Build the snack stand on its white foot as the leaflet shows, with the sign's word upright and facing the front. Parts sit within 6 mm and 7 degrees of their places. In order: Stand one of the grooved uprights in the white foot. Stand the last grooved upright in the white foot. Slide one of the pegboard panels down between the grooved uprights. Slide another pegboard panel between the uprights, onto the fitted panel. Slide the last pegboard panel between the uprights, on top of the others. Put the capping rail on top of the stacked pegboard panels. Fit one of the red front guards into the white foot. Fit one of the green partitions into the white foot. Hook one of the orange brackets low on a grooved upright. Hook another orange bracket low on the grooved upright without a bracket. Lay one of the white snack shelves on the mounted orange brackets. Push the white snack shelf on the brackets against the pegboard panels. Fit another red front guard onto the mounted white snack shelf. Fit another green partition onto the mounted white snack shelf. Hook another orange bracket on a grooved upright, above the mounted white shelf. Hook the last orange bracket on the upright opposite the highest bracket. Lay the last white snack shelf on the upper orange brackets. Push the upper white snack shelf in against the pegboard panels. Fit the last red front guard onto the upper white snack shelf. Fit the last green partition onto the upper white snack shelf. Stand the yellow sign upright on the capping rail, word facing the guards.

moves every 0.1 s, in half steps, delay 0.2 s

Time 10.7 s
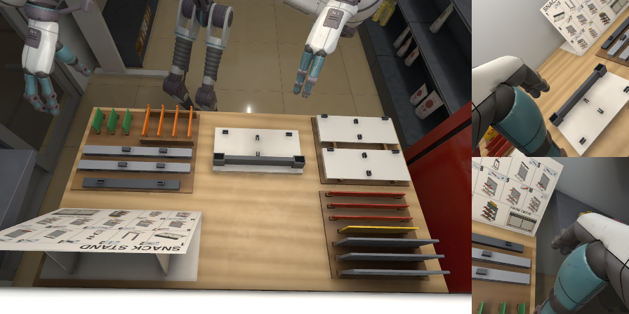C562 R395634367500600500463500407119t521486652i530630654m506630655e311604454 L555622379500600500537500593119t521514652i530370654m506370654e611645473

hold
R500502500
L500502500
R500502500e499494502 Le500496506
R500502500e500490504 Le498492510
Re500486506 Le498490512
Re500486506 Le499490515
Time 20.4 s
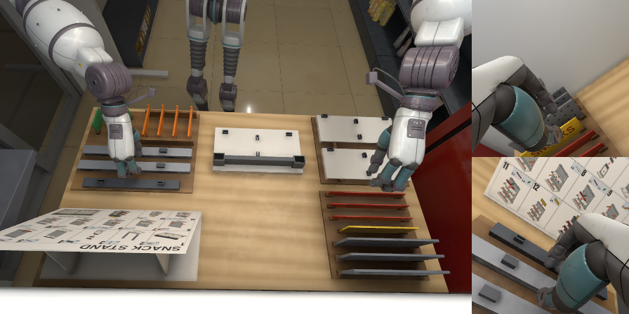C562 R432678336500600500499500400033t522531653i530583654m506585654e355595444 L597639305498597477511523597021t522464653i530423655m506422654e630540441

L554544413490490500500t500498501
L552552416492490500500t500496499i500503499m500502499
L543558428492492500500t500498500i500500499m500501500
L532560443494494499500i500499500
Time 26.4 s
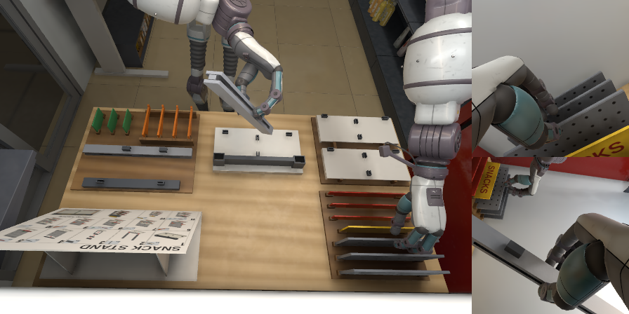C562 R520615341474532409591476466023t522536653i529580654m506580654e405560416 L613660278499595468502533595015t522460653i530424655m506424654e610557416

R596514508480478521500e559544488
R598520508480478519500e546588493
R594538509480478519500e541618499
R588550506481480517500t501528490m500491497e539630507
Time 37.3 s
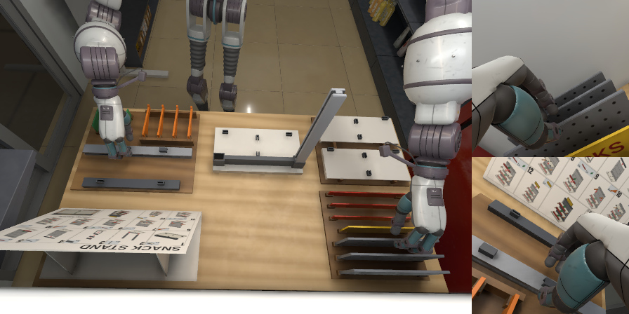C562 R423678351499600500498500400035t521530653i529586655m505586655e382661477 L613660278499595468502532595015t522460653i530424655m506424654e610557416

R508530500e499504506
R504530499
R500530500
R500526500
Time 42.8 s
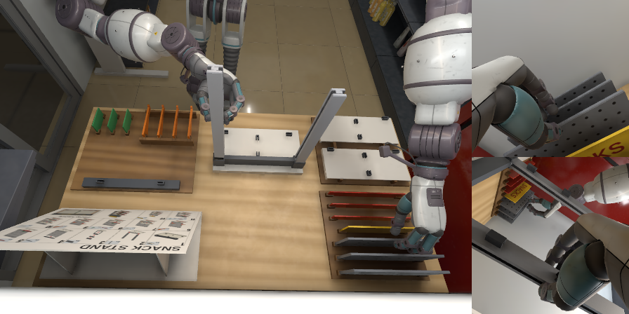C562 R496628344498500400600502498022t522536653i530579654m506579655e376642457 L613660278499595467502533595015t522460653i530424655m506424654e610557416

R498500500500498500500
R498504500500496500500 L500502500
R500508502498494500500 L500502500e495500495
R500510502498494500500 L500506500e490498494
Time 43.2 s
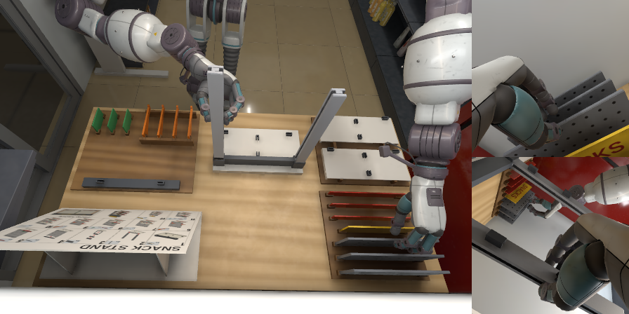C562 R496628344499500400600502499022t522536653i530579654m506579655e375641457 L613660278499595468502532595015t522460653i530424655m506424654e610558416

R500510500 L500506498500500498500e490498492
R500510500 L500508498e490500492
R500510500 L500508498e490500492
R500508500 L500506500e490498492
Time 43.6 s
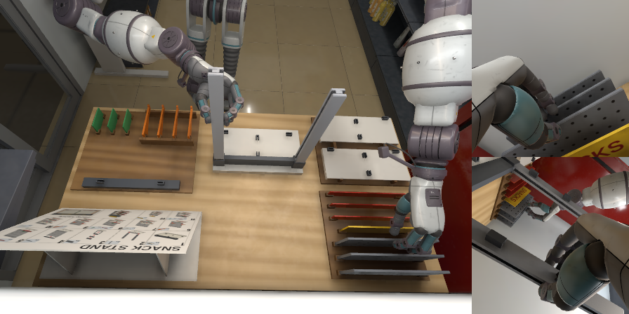C562 R496631344502500400600502502022t522536653i530579654m506579655e374642458 L613661278500595467502533595015t522460653i530424655m506424654e608557415

R500510502 L500506500e488498491
R500510502 L500506500e488498491
R500510500 L502506500e488498491
R500512500 L500510500e485498489
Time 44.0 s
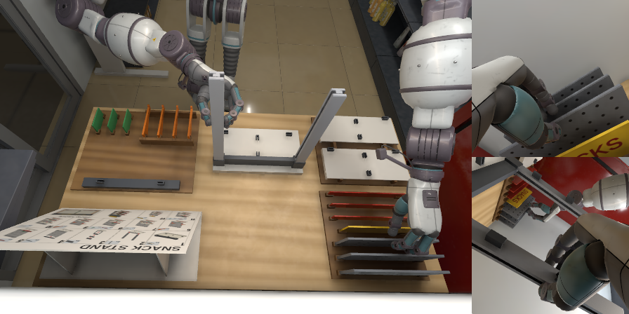C562 R496633344502499400600502502022t522536653i530579654m506579655e375643459 L613663277500594467502533594015t522460653i530424655m506424654e606557413

R500510500 L500510500e485498489
R500510500 L500508500e483498490
R500508500 L500506500e483496488
R500508500 L498506500e480496486
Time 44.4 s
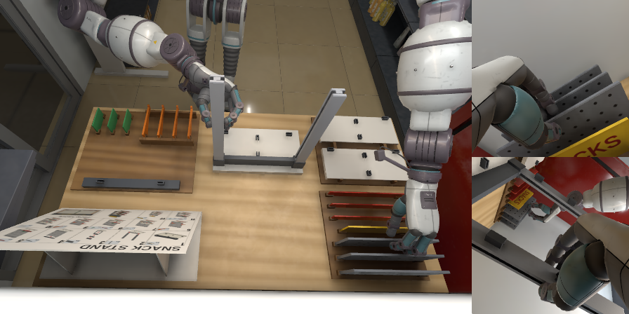C562 R496635344502500400600502502022t522536653i530579654m506579655e376645461 L613665277500595467502533594015t522460653i530424655m506424654e603557411

R500512500 L500512502e478498487
R500508500 L500506500e476496485
R500510502 L500506500e476496485
R500512502 L500506502e471496482
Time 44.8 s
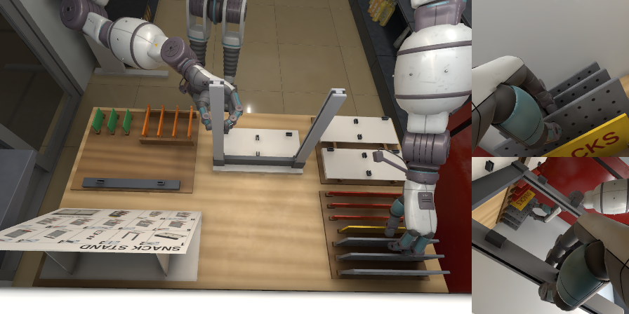C562 R496637344502499400600502502022t522536653i530579654m506579655e376646462 L613666277500594467502533594015t522460653i530424655m506424654e598556408

R500510500 L500504500e464494480
R500508498 Le474496486
R500512500
R500506502
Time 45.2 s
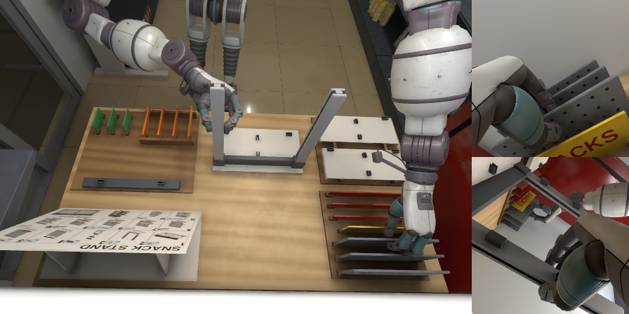C562 R496640344502499400600502502022t522536653i530579654m506579655e377648463 L613667277499594467502533594015t522460653i530424655m506424654e592555404

R500504502
hold
hold
hold
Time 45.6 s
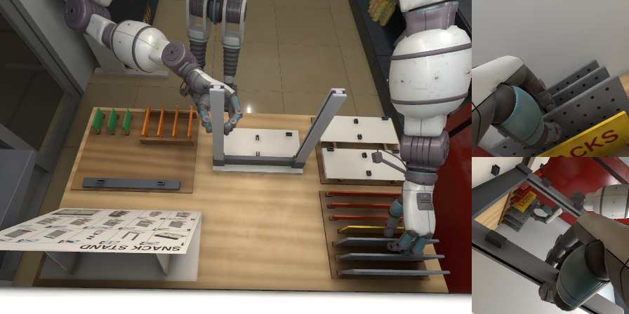C562 R496641344502499400600502502022t521536653i530579654m506579655e377648463 L613667278500594467502533594015t522460653i530424655m506424654e592555404

hold
R500504500
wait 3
Rt501521494i499486495m500492497 Lt500498500i500503500m500502500
Rt500507498i500495498m500497499 Lt500494500i500506500m500505500
Rt500499500i501500500m500501500 Li500506500
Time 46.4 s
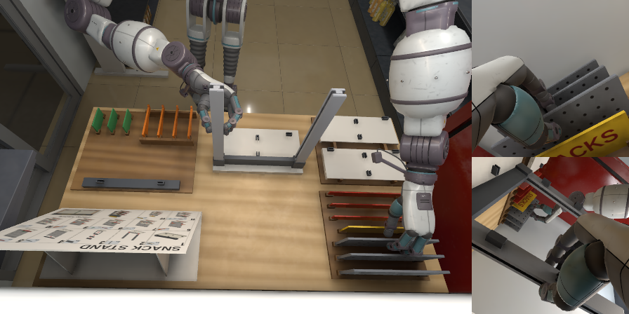C562 R496641344502499400600502502022t521536653i530579654m506579655e377649463 L613667278500594467502533594015t522459653i530425655m506424654e592555404

R500504500i501501500 Lt499495500i500507500m500505500
Rt501500500m500501500 L500500500i500503500m500505500
Rt501500500i500501500m500501500 Lt500500499i500501499m500505500
Rt501498500i500503500m500503500 Lt501492497i500507497m500501498
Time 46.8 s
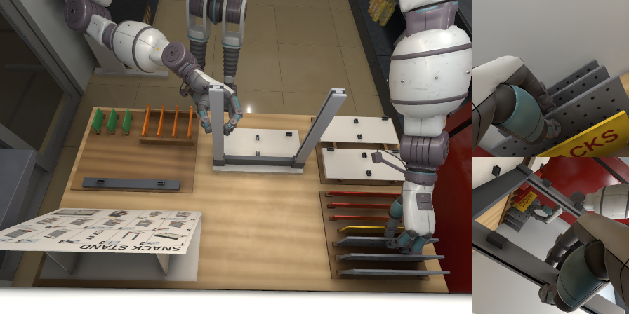C562 R496641344502499400600502502027t521534653i530581655m506581655e377649464 L613667278500594467502533594005t521455654i530430656m506430655e592555404

Rt501495500i499506500m500507500 Lt502483495i500511496m500503498
Rt500495500i499506500m500505500 Lt502477492i499514495m500504497
Rt500497500i500503500 Li499514495
R501500504 L500496500t502480493i499515494m501506497
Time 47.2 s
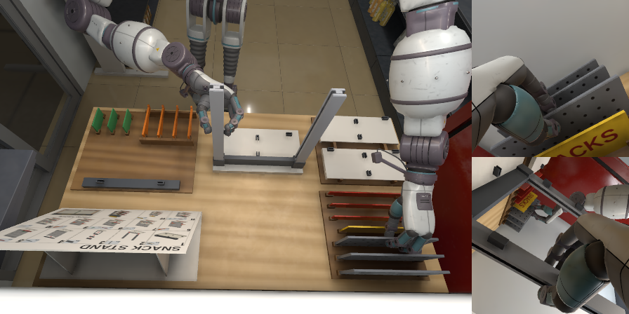C562 R496641344502499400600502502036t521530653i530586655m506587655e377649464 L613668278500595467502533594002t522453653i530431655m506430654e592555404

R500500518 L500482500e512488507
R500498535 L498462500e526476514
R498498546 L493444506
R494498553503504497500 L486430511500502500500
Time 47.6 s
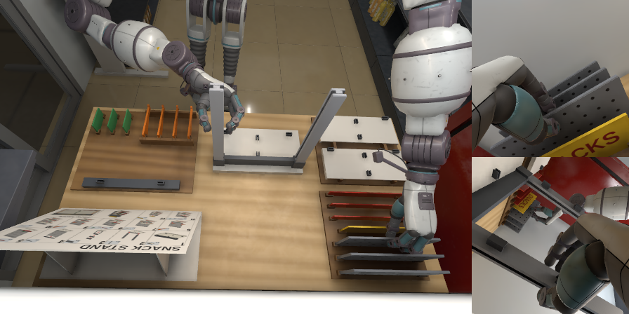C562 R496641348502500400600502502038t521529653i530587655m506587655e376650465 L613664277500595467502533595002t521453653i529432655m506430654e595552406

R483498566508510492500 L471418523502502500500
R468498573515516486500 L461410534504502501500e503400530
R450498565518520481500 L454406542504502501500e491392531
R441496553520522479500 L450408542506502499500e473392527
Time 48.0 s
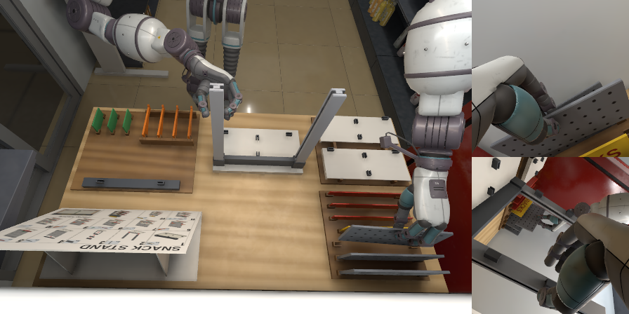C562 R491641363494508401600495494038t521529653i530587655m506587655e373655475 L607644283499595468503532595002t521454653i529433654m506431654e597535411

R434498536521524477500 L448414543508500498500
R434496517521524477500 L448412539508500500500
R435498503522524478500 L448414539508502500500
R439498494520524479500 L450414540508502500500
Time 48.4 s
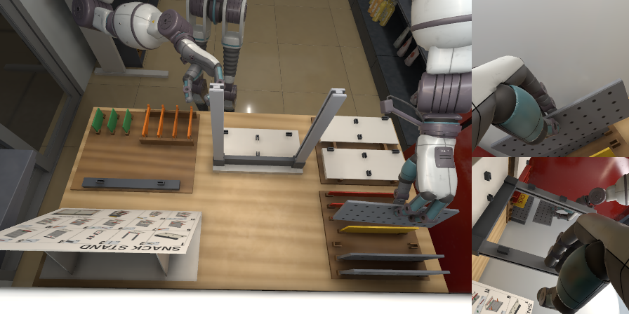C562 R478641370483523404596482478038t521529653i530587655m506587655e371660487 L598627291500596471503529596002t521454653i529433654m506431654e590512418

R441498485520524479500e501506506 L448412541
R444500478522524478500e503502495 L446412541508502498500
R444498472522522478500e512502489 L442412540508502498500
R451500468522522478500e518504488 L444412540508500500500t503479492i500513495
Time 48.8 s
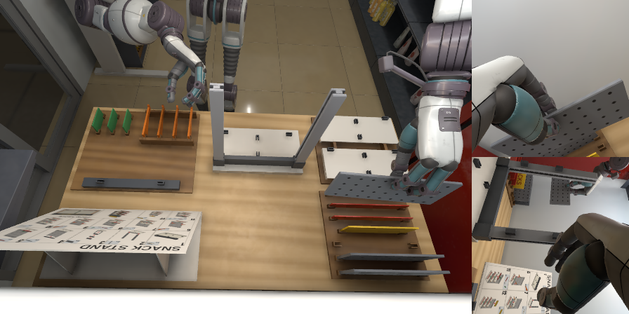C562 R465642368472541413587472459038t521529653i530587655m506587655e371661489 L588609300500597475504525597002t521454653i529433654m506431654e587495428

R455504467522524478500e520504481 L444416540508500500500
R459504464522524478500e521502477 L444418540506502501500e542472566
R460506460522522480500e525502474 L440420543506502501500e559488566
R461508458522522480500e527502473 L438418543506502499500e568502564
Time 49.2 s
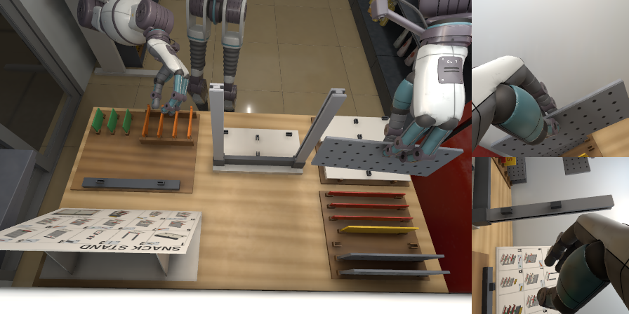C562 R455643361467560427573467441038t521529653i530587655m506587655e374662486 L576591309501598479504521598002t521453653i530433655m506431654e590484442

R461510458522522478500e528500471 L437422546506502499500e570512555
R463512457520522479500e528498469 L433426547e566520546
R465514455520524479500 L429432547504500501500e560526535
R467516454522524478500 L426438550e553530525
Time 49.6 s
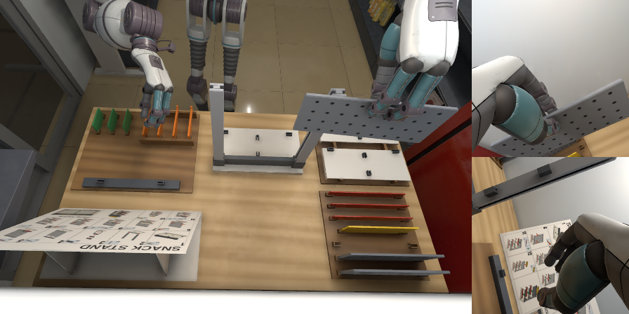C562 R445647351468577445555468423038t521529653i530587655m506587655e380661479 L560573320501598482505518598002t521453653i530433655m507431654e602485454

R466518452522522480500 L422448553e541528515
R468522452520522481500 L419462556e517508512
R468526452520522479500 L415482557e507506503
R465524449520522479500 L415498557e496498499
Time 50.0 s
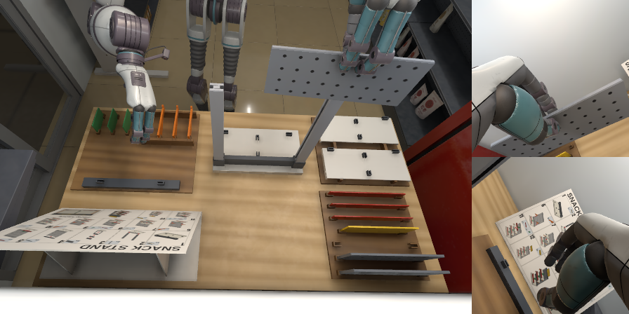C562 R439651343473588462538474411038t521529653i530587655m506587655e387660472 L546564330501599483505517599002t521453653i530433655m507431654e610489458

R470536450522522478500 L429524549e494500491
R471538447520522479500 L447534535e506518480
R473544447520522479500e503468460 L472538519t504479492e511524479
R477556448520520481500e488462460 L494538508
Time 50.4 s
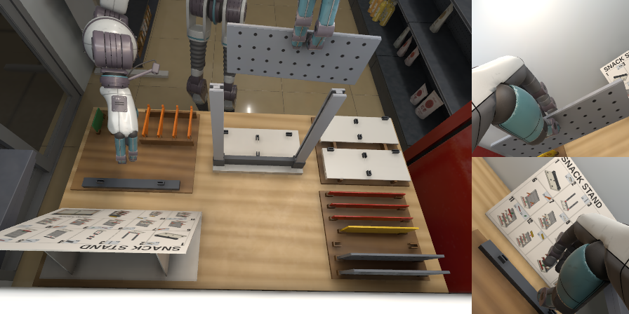C562 R432658333483597480519484403038t521529653i530587655m506587655e394657463 L530567341501599483505517598002t521453653i530433655m507431654e610490457

R474564451518520481500e483460463 L499520502
R481572461516518482500e498474474
R484562477511514487500e507492488
R494548493504508493500
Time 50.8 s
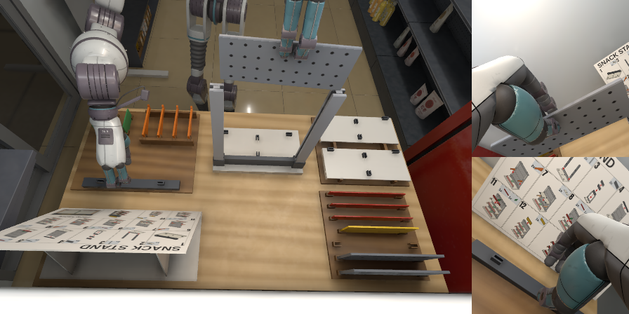C562 R428672323496600497503497400038t521529653i530587655m506587655e392649455 L529572342501599484505516599002t522453653i530433655m507431654e611492454

R500526500
hold
hold
R498502500500500500500
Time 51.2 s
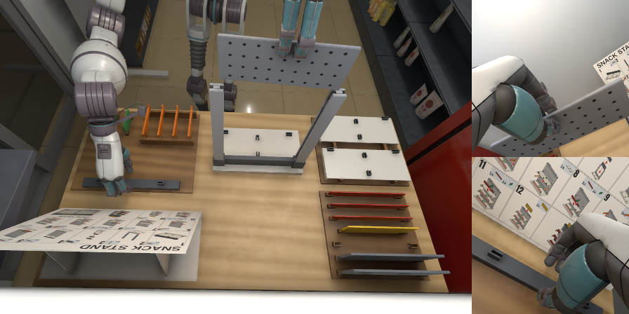C562 R428678322499600500499500400038t521529653i530587655m506587655e394650455 L529572342501599484505516599002t522453653i530433655m507431654e611492455

hold
L500504500500496500500
L502508500500492502500
L504510499502492501500
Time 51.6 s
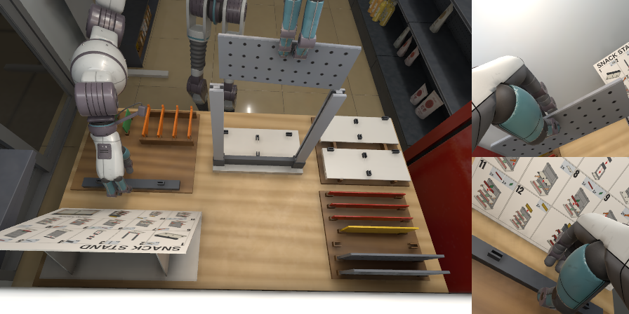C562 R427679322499600500499500400038t521529653i530587655m506587655e394650455 L529573342501599484504516599002t522453653i530433655m507431654e610492454

L504510499502492501500
L502512500500492502500
L502512500500494500500
L500510500
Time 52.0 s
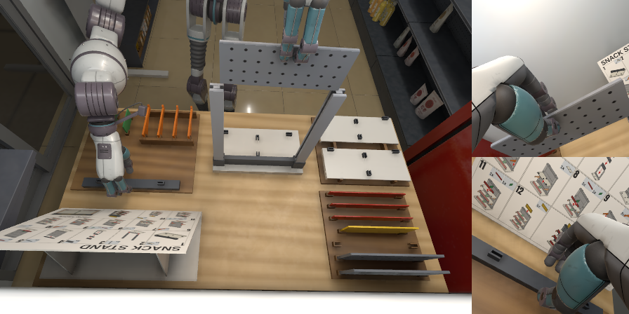C562 R428679322499600500499500400038t521529653i530587655m506587655e394650455 L530575342500599485498515599002t522453653i530433655m507431654e609492453

L500508500
L500508502
L500510502
L500510500
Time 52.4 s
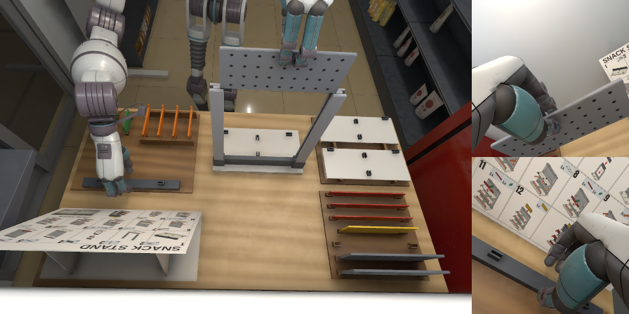C562 R427679322499600500499500400038t521529653i530587655m506587655e394650455 L530577342501599485497515599002t522453653i530433655m507431654e609492452

L500508500
L500504500
hold
hold
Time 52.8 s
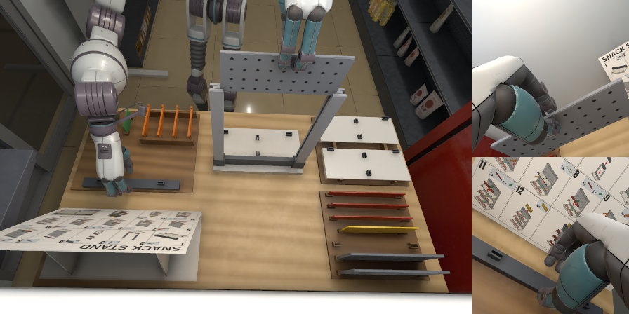C562 R427679322499600500499500400038t521529653i530587655m506587655e394650455 L530579342501599485497515599002t522453653i530433655m507431654e609492452

L500520502
L500544502
L500570500
L500582498
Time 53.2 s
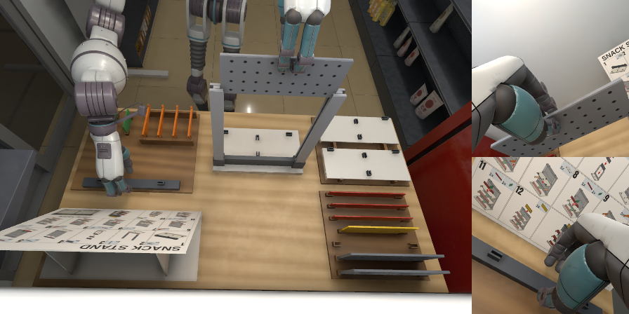C562 R427679322499600500499499400038t521529653i530587655m506587655e394650455 L530584342501599485497515599002t522453653i530433655m507431654e609494450

L500590500500500502500
L500592500t505479492i499512495
L500592502
L500592502
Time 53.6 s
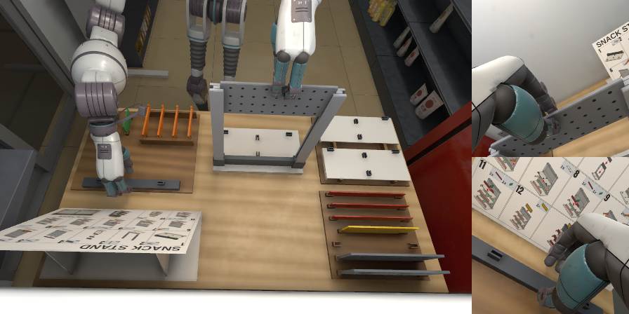C562 R427679322499600500499500400038t521529653i530587655m506587655e394650455 L530603342500599486497514599002t522453653i530433655m507431654e609502442

L500592500498498500500
R500500500 L500594500
L500594500
L502594500
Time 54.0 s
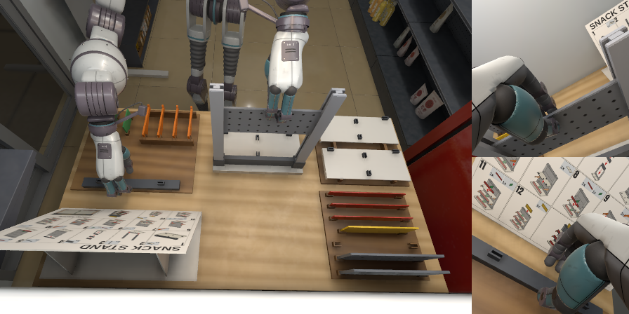C562 R427679322499600500499500400038t521529653i530587655m506587655e394650455 L530624342501599485496515599002t522453653i530432654m507431654e609513432

L502592501
L502590501e491556463
L500580502e490550467
L499568502e492544473
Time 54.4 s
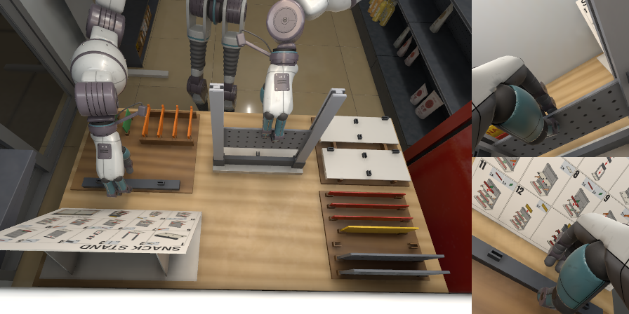C562 R428679322499600499499499400038t521529653i530587655m506587655e394650455 L530644342501599485496515599002t522453653i530432654m507431654e608525424

L500546500
L500528500
L500514502
hold
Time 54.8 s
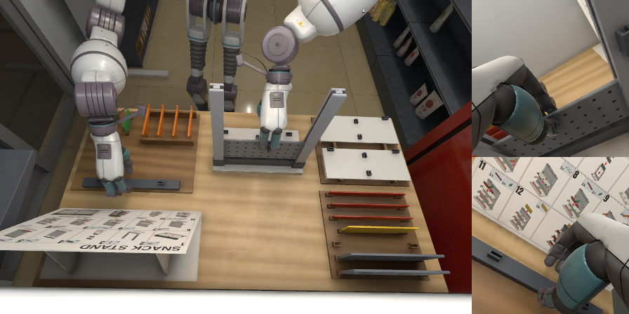C562 R427678322499600499499499400038t521529653i530587655m506587655e394650455 L530655341500599485496515599002t522453653i530432654m507431654e607532420

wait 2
Lt503484495i499509497m500505498
L500498500t501495498i500503499m500502499
Lt500501500i500499500m500499500
L500496500
Li500499500m500499500
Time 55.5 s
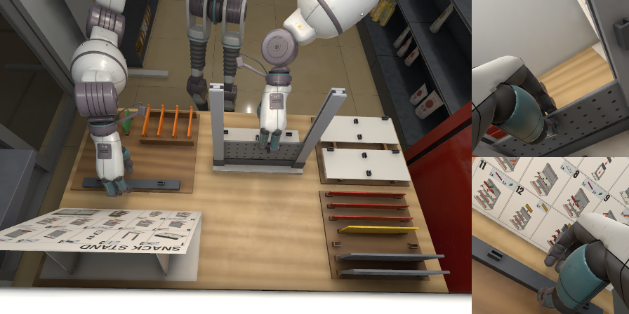C562 R428679322499600500499500400038t521529653i530587655m506587655e394650455 L530656342500599485496515599003t522454653i530432655m506430654e607532419

L500494500t501500500i500499500m500499500
L500480500t500502500i500497500m500497500
L500466500t500505500i500493500m500495500
L500456502i500495500
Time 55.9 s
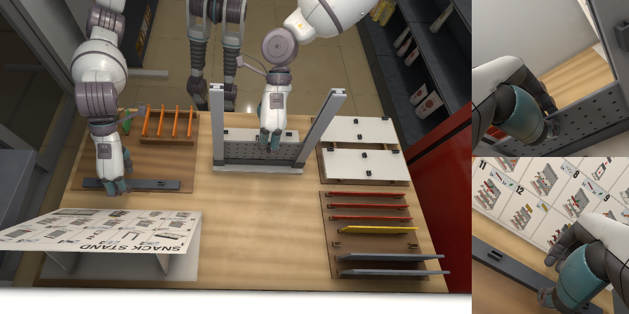C562 R428679322499600500499500400038t521529653i530587655m506587655e394651455 L530655342500599485496515599006t522456654i530430655m506428654e607531420

L504454507
L516450525t500501500m499500500
L533448544e544470557
L551454560
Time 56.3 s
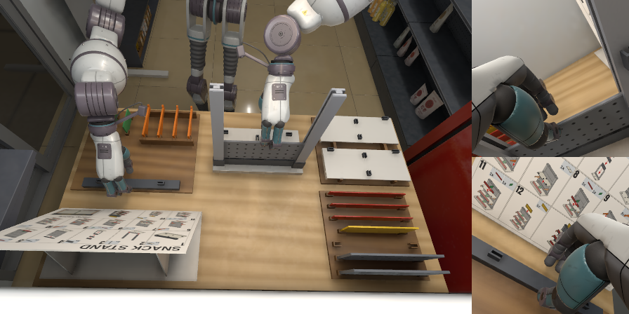C562 R427679322499600500499500400038t521529653i530587655m506587655e394650455 L530645343500599485496515599016t522460653i530424655m506424654e611526426

L564466571
L573486573
Re500500498 L575502567e582538598
L572516555e570546590
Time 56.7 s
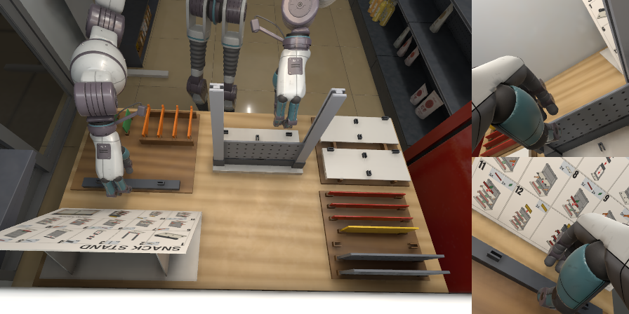C562 R427679322499600500499500400038t521529653i530587655m506587655e394650455 L542636356500599484496516599016t522460653i530424655m505424654e628527445

L568526544e548526573
L570532537e529496561
L577536531e521488557
L584542527e519488553
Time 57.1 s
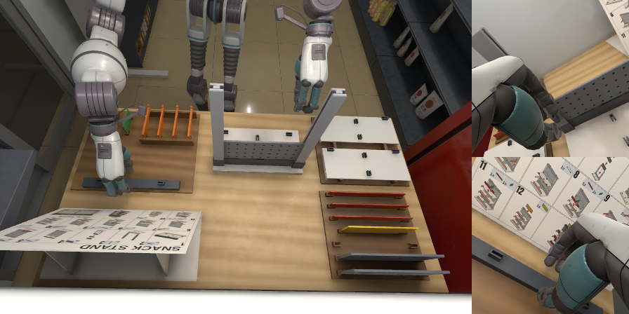C562 R428679322499600500499500400038t521529653i530587655m506587655e394650455 L558640368500599485496515599016t522460653i530424655m505424654e639532462

L593540519e510480545
L598540516502502500500e505474540
L601528511e500470537
L603514509e498464537
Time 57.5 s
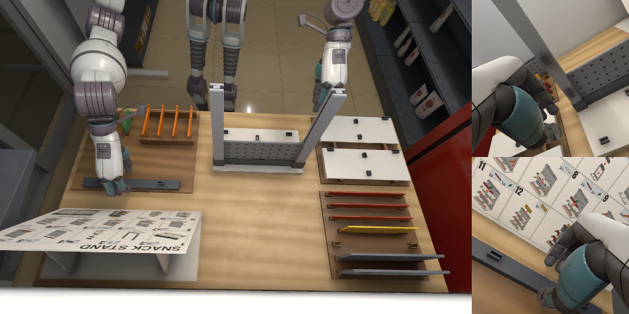C562 R428679322499600500499500400038t521529653i530587655m506587655e394650455 L580649373500599485497515599016t522460653i530424655m505424654e642529473

L603496509
L596480508
L578464508
L555456508
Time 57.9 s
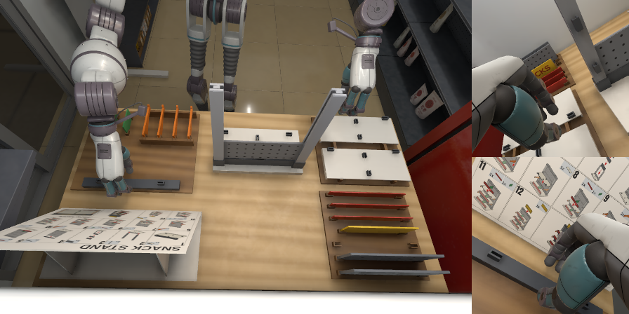C562 R428679322499600500499500400038t521529653i530587655m506587655e394650455 L602649376500599485497515599016t522460653i530424655m505424654e642521482

L530458503
L508468500
L500484500
hold
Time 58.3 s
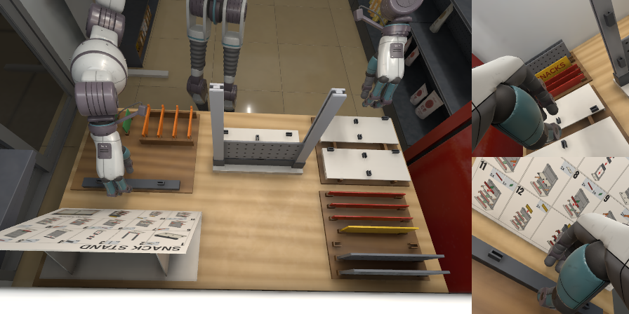C562 R427679322499600500499499400038t521529653i530587655m506587655e394650455 L610640377500599485497515599016t522460653i530424655m505424654e639512487

hold
hold
Le506510507
L500500498e513520513
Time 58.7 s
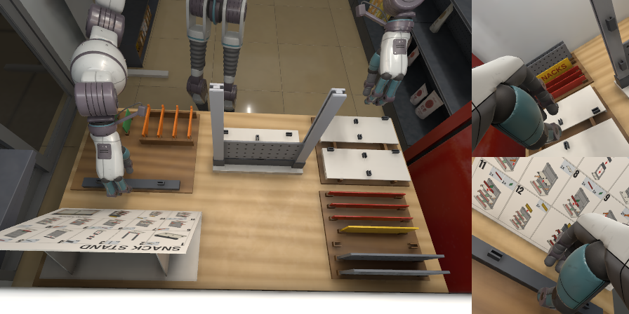C562 R428679322499600500499500400038t521529653i530587655m506587655e394650455 L610640377500599485496515599016t522460653i530424655m505424654e638511487

Le517524519
Le515522519
Le512522516
Le514524517
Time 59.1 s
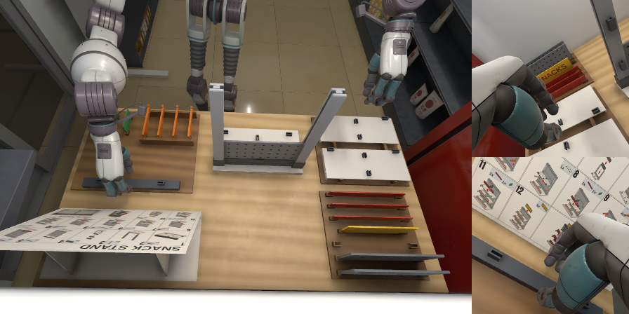C562 R428679322499600500499500400038t521529653i530587655m506587655e394650455 L610640377500599485496515599016t522460653i530424655m505424654e641516490

Le515524519
Le515526519
Le514528517
L500498498e512526518
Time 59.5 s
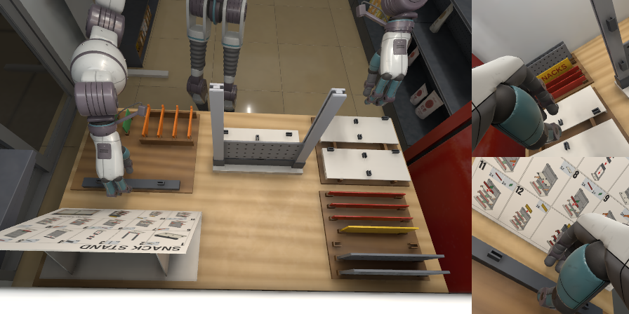C562 R427678322499600499499499400038t521529653i530587655m506587655e394650455 L610640377500599485496515599016t522460653i530424655m505424654e644521494

Le512528518
L499502486
L500506467
L500508440
